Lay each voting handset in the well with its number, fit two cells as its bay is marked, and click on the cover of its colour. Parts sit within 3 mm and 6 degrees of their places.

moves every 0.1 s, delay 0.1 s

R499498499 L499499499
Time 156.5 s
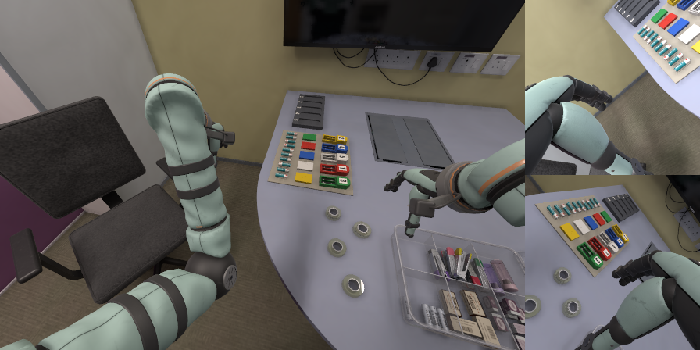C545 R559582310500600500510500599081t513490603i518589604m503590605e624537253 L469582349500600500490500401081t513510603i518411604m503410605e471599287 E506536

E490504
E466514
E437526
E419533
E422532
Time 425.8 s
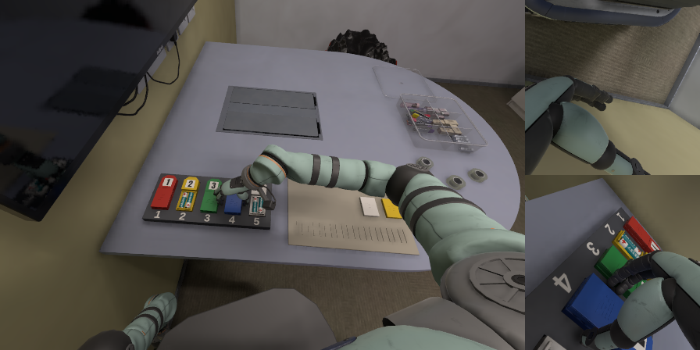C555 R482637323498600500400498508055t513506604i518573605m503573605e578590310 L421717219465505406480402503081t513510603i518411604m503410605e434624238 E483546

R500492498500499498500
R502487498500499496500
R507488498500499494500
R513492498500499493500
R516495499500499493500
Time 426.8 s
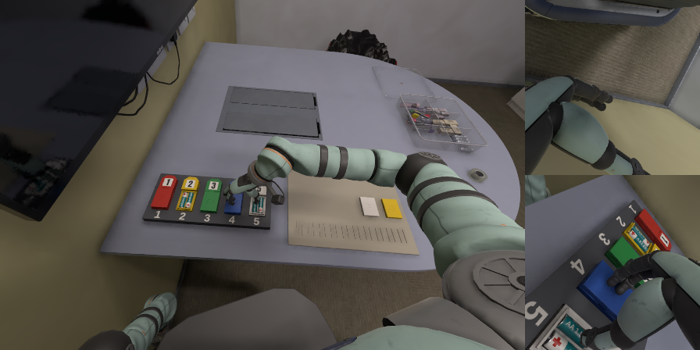C555 R490634323510599499401510505055t513506604i518573605m503573605e580584313 L421717219465505406480402502081t513510603i518411604m503410605e434624238 E483546

R502512499
hold
Ri500501501m501501501
R502511499m501502501
R502511499
R502511499500500496500
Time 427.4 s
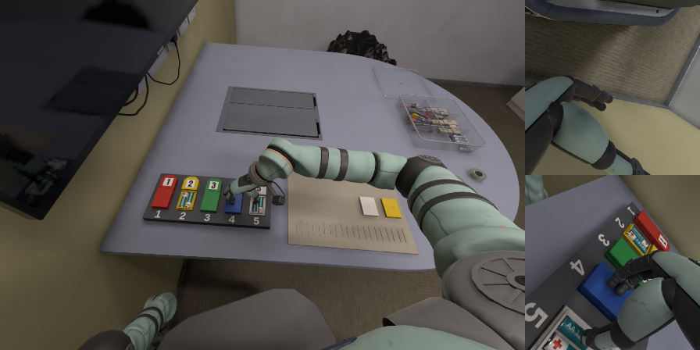C555 R489635324508600499400508505053t513506604i518571605m503571605e581585312 L421717219465505406480402502081t513510603i518411604m503410605e433624239 E483546

R502510499i500502501m501503502
R502505499
R503498499i499502501
R507489499i499502500m501503501
R514482499500500498500e511484502
R527484499500500500500i500499499m500499499e525483495
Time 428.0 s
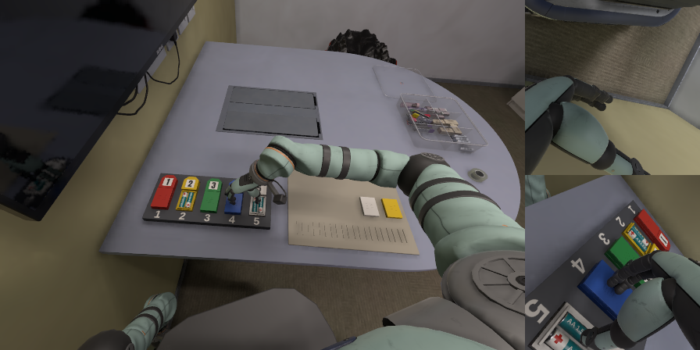C555 R491633323510599499401510505055t513506604i517574606m504574606e582583312 L421717218465505406480402503081t513510603i518411604m503410605e434624238 E483546

R539492499500500501500e536485486
R548497500500500502500m499498499
R552499501500500502500
R553500501500500502500
R553500501
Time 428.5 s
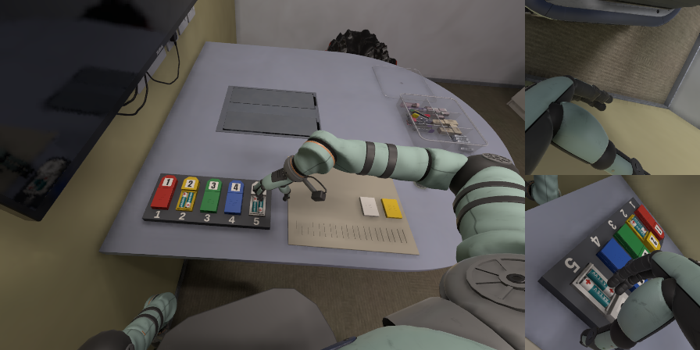C555 R513629323507600499400507505054t513506604i517573605m503573605e602574303 L421717219465505406480402503081t513510603i518411604m503410605e434624238 E483546

R553499500500500501500
R552499500500500502500
R552499501500501502500
R553499501500501502500
R553499501500500502500
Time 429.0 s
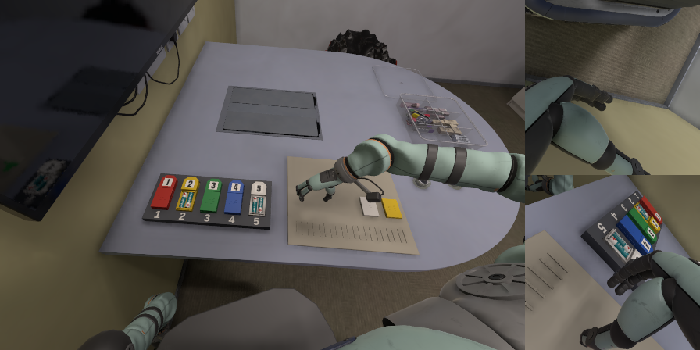C555 R542629324503600500400503506054t513506604i517573605m503573605e619558286 L421717219465505406480402503081t513510603i518411604m503410605e433624238 E483546

R553499500500500502500
R552499500500500502500
R552499500
R548500500500500501500
R542502500500500502500
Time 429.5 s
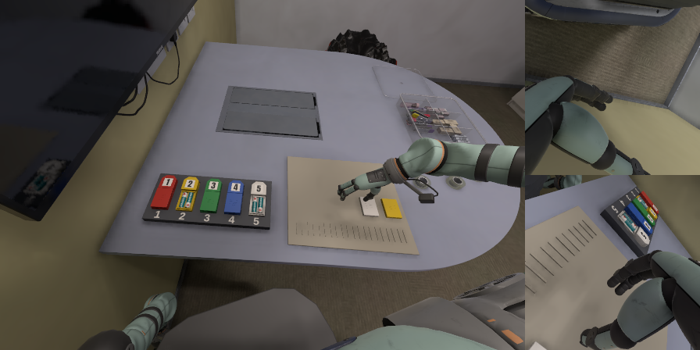C555 R571629325499600500400499506054t513506604i517573605m503573605e623542276 L421717219465505406480402503081t513510603i518411604m503410605e433624238 E483546

R530510499e501504498
R518517498
R507517499
R501512499
R499505498
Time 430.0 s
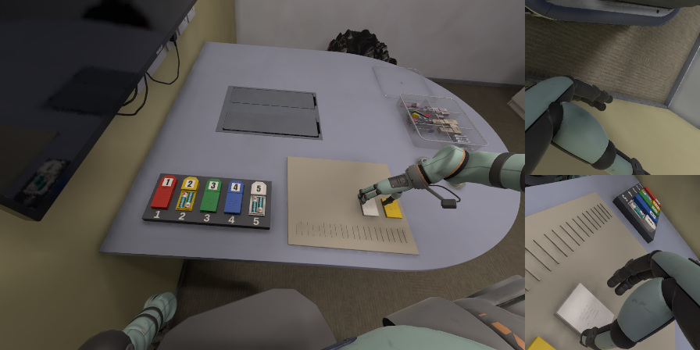C555 R585636325497600500400497506054t513506604i517573605m503573605e624545274 L420717219465505406480402503081t513510603i518411604m503410605e433624238 E483546

R499500499501500500500
hold
hold
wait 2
R499498498
hold
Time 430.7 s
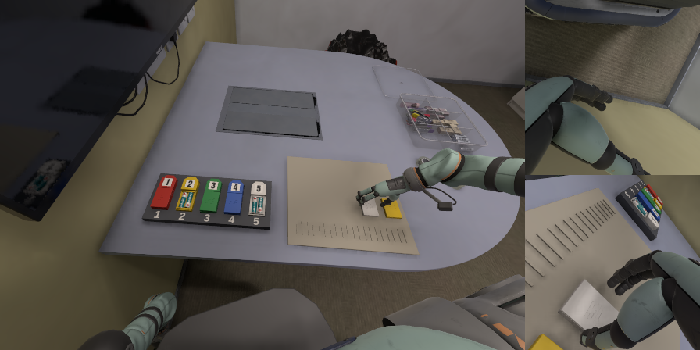C555 R585638325497600500400497506054t513506604i517573605m503573605e625547274 L420717219465505406480402503081t513510603i518411604m503410605e433624238 E483546

hold
hold
R500503499
R500508500500500499500
R500508500
R500506499
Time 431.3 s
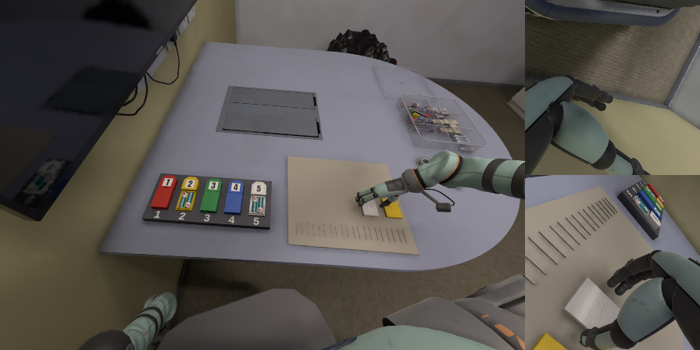C555 R585640326497600500400497506054t513506604i517573605m503573605e625549274 L421717219465505406480402503081t513510603i518411604m503410605e433624238 E483546

R499503498
R499500498500500500500
hold
hold
Rt500503500i500496500m500497500
Rt500509500i500491500m500492500
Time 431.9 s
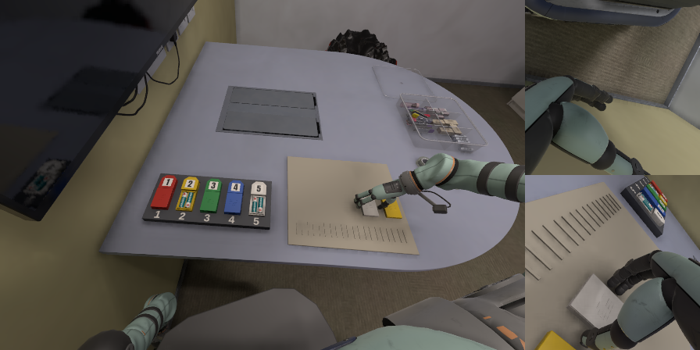C555 R586642325498600500400498506054t512506604i517572605m503573605e625551274 L421717219465505406480402503081t513510603i518411604m503410605e433624238 E483546

R500499499t500505500i500495500m500494500
Rt501512500i500494500m500497500
Rt502526496i500486498m500494499
Rt504540488i500477494m501489497
Rt504540486i500476493m501488496
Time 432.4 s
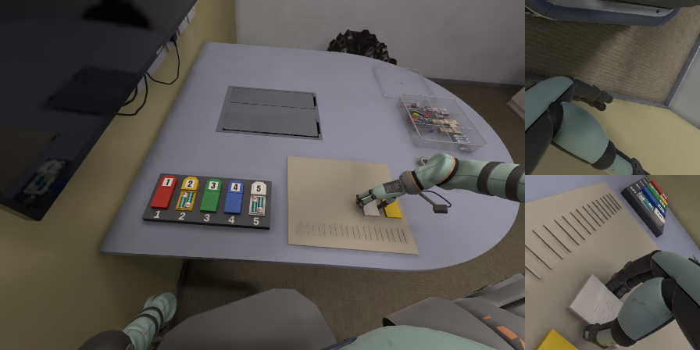C555 R586642326498600500400498506041t512512605i517565605m503566605e625551274 L421717219465505406480402503081t513510603i518411604m503410605e433624238 E483546

Rt504540485i499473492m500485496
hold
Rt504540485
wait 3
R499498499t503538486i500475492m501487496
R499496499
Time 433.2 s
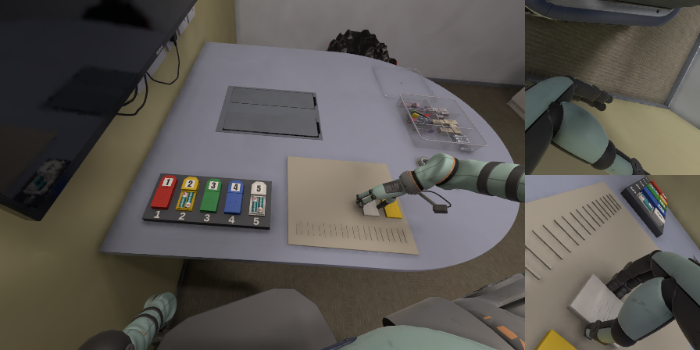C555 R586642325498600500400498506039t513513605i516565605m503565605e625551274 L421717219465505406480402503081t513510603i518411604m503410605e433624238 E483546

R499491499t503536487i501475493m501487497
R498484499t503537487
R495477499
R489474498t503536487i499476493
R475481498500500501500
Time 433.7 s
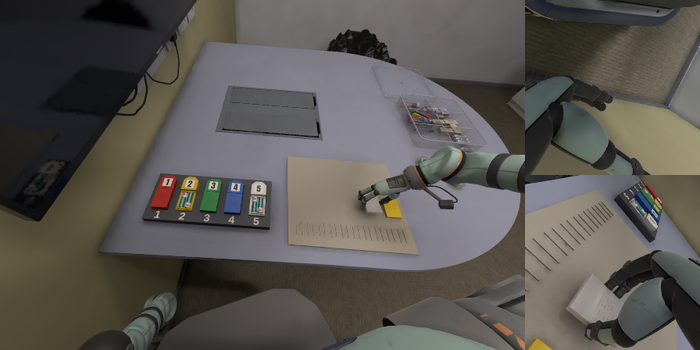C555 R584635325498600500400498506040t512513605i519565605m504566605e624545274 L420717219465505406480402503081t513510603i518411604m503410605e433624238 E483546

R463491498t504535488i498477493m500487496
R457497498500500502500
R455498497
R454498497500500502500
R454498497
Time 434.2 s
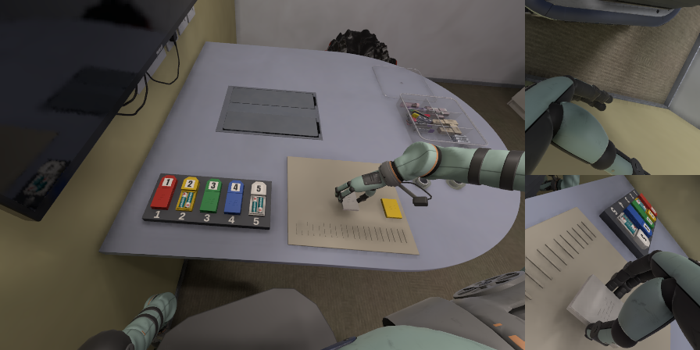C555 R563632325496600500400496506040t512513604i517565605m503565605e623546277 L421717219465505406480402503081t513510603i518411604m503410605e433624238 E483546

R454498497t505537487i500475493
R453498497500500502500
R453498497
R454498497500500502500
R455498497
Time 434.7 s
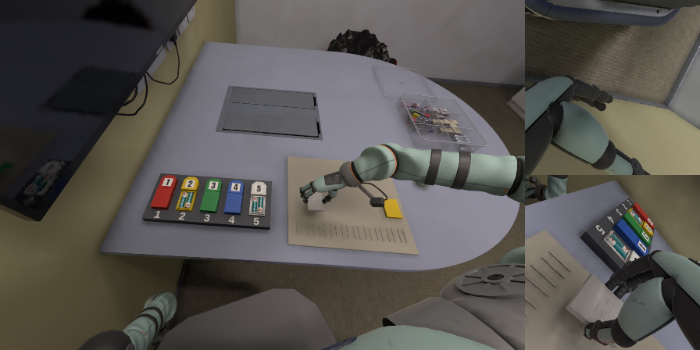C555 R538631324493600500400493506040t513513605i518565605m503565605e619558286 L421717219465505406480402503081t513510603i518411604m503410605e433624238 E483546

R455498497t503536488i499476493
R454498497501500501500
R454499497501500502500
R455501497
R458502497500500501500
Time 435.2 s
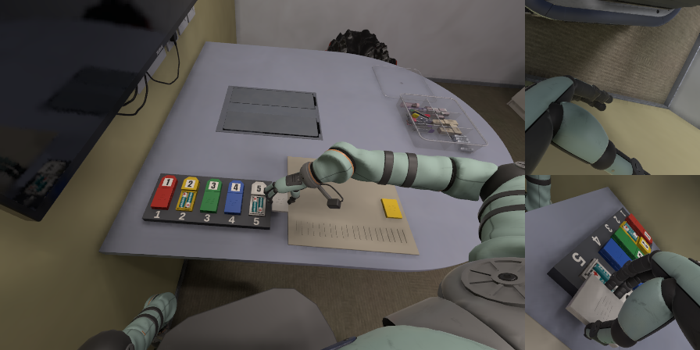C555 R513632323491600500401491506040t513513605i519564605m503565605e608572298 L421717219465505406480402503081t513510603i518411604m503410605e434624238 E483546

R467502498500500501500
R479502498
R490501498
R497500499501500501500
R500499499
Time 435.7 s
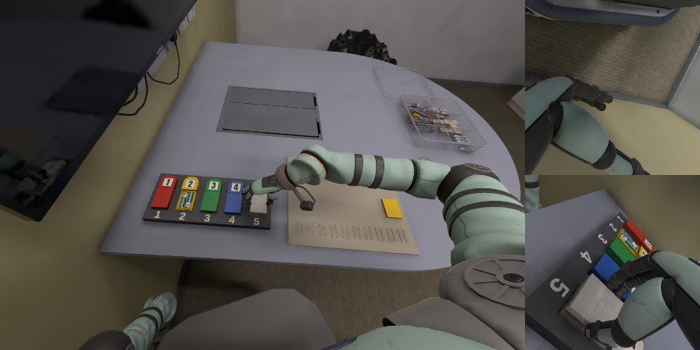C555 R500634322490600500401490506040t513513605i519564605m503565605e597581304 L421717219465505406480402503081t513510603i518411604m503410605e434624238 E483546

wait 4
R500499499
hold
hold
R500501499500501500500
R500503500500502500500
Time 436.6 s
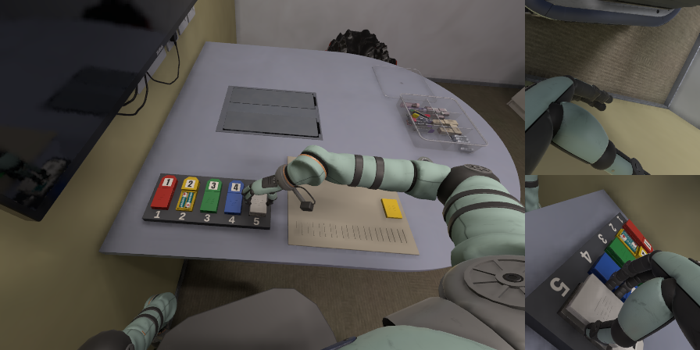C555 R500634322490599500401490506040t513513605i519564605m503565605e597582303 L421717219465505406480402503081t513510603i518411604m503410605e434624238 E483546

R500503501
R500502501
R499502500t504535488i498476493
R498501499500500499500
R497502499500500495500
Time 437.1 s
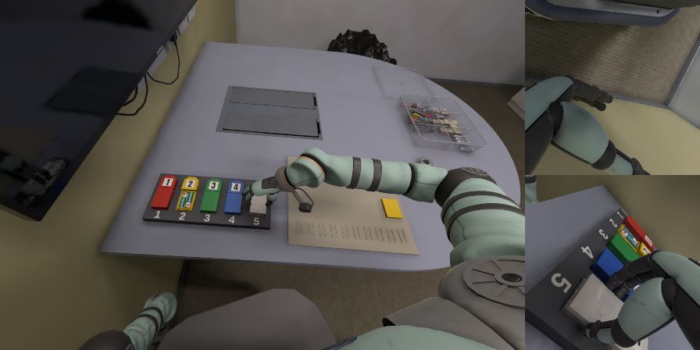C555 R500636323490599500401490508040t513513605i518565605m503565605e597583303 L421717219465505406480402503081t513510603i518411604m503410605e434624238 E483546

R498502499500500492500t504537488
R499500499500500494500
Rt503538487i500475493
hold
hold
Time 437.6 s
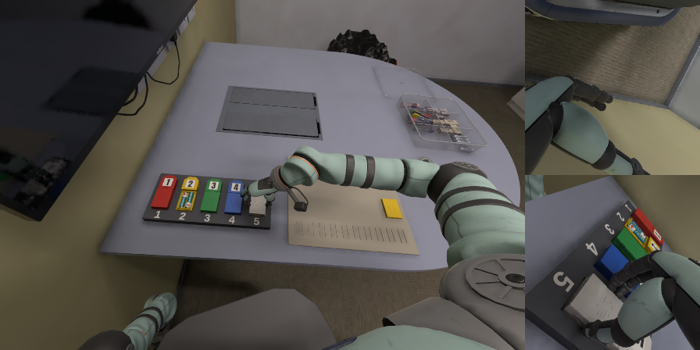C555 R500637323498600500400498508040t514513605i518565605m503565605e594583305 L421717219465505406480402503081t513510603i518411604m503410605e434624238 E483546

R500500499t501520496i499487498m501493499
Rt501500500i499500500m500499500
Rt500499500i499501500m500501500
Rt500499500i500501500m500502500
Rt500499500i500502500m500502500
Rt500498500i500503500m500503500
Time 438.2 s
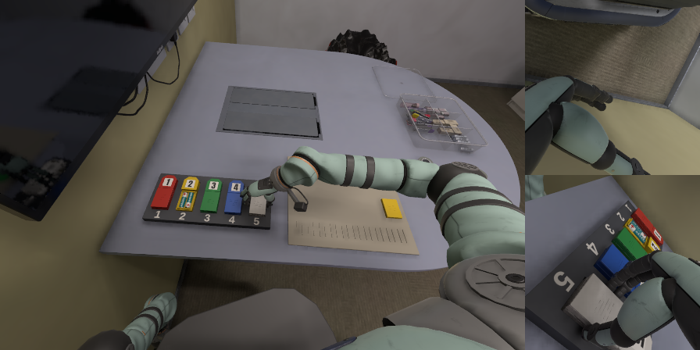C555 R500637323498600500400498508044t514510605i517567605m503567605e594583305 L421717219465505406480402503081t513510603i518411604m503410605e434624238 E483546

Rt500492499i500509500m500508500
Rt499494500i500507500m500506500
Rt499497500i500503500m500502500
Rt499501500i500499500
Rm500499500
hold
Rt500501500
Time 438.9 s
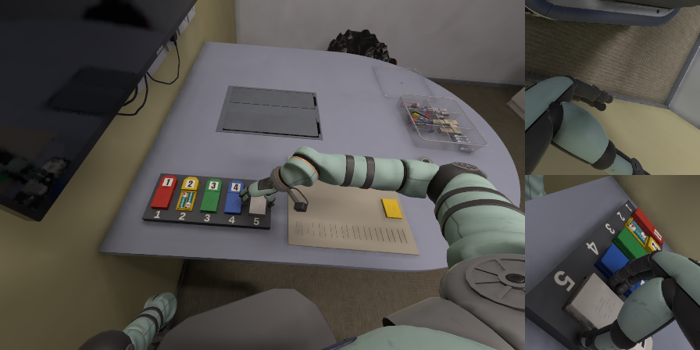C555 R500637323498600500400498508055t513505604i517573605m503573605e594583305 L421717219465505406480402503081t513510603i518411604m503410605e434624238 E483546

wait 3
R500495499500500499500
R501489498500500497500
R505487498500499495500
R510490497499499494500
R514494498499499493500e503485504
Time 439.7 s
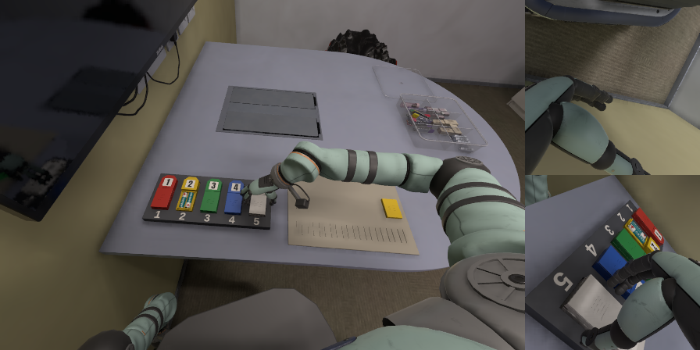C555 R501634322503600500400503507055t513506604i517573605m503573605e594580307 L421717219465505406480402503081t513510603i518411604m503410605e434624238 E483546

R517498498499499493500
R513501498500499496500
R507505498500500498500
R503508499
R502511499
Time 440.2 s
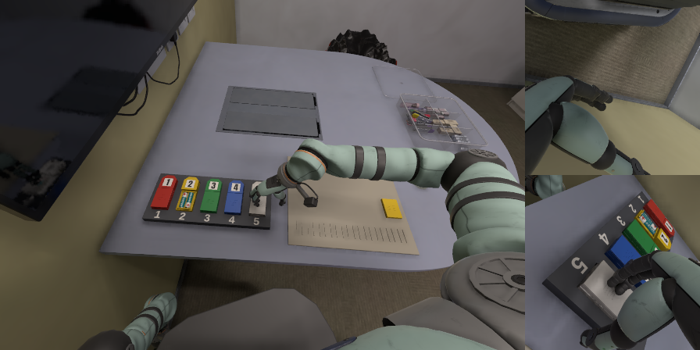C555 R508634322511599499401511506055t513506604i517573605m503573605e596576307 L421717219465505406480402503081t513510603i518411604m503410605e434624238 E483546

R502512499
R502512499i501500500
R502512500
Ri501500501
hold
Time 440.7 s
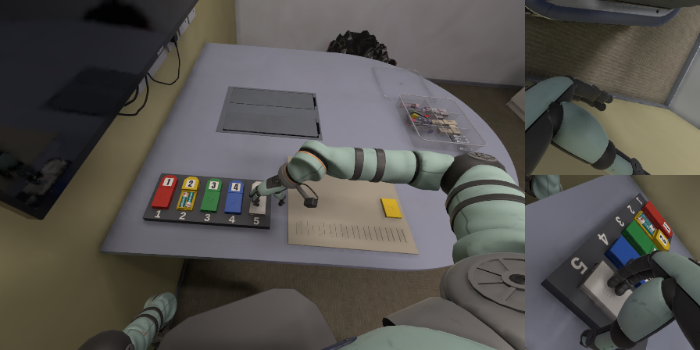C555 R507635323508600500400508506053t513506604i518572604m504571604e596577307 L421717219465505406480402502081t513510603i518411604m503410605e434624239 E483546

Rm500502502
Ri501501501m500503502
R503508499
R503502499i501502501
R505494499m500503502
R510485499
R520482499500500499500i499499500
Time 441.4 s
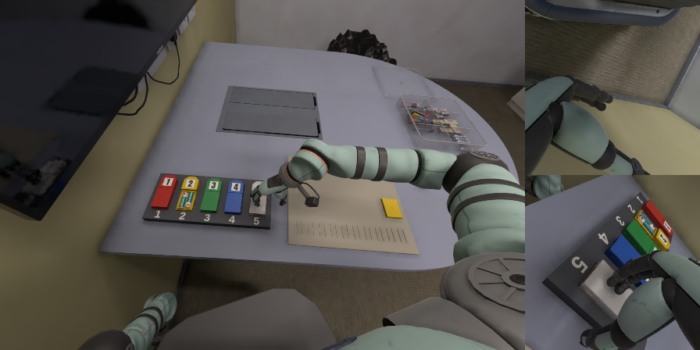C555 R509634322510600499401510506056t513506604i518574606m504574606e597575306 L421717219465505406480402503081t513510603i518411604m503410605e434624238 E483546

R533488498500500501500m500498499
R544495499e532474477
R550498501500500501500
R552499501500500502500
R553499501500500502500
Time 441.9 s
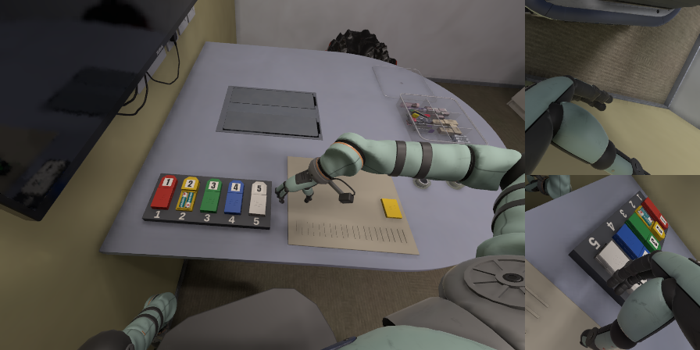C555 R528629322509600499401509506054t513506604i518573606m504573606e611563297 L421717219465505406480402503081t513510603i518411604m503410605e433624238 E483546

R553499500500500502500
R553499500500500502500
R553499500500500502500
R553499500
R553499500500500502500
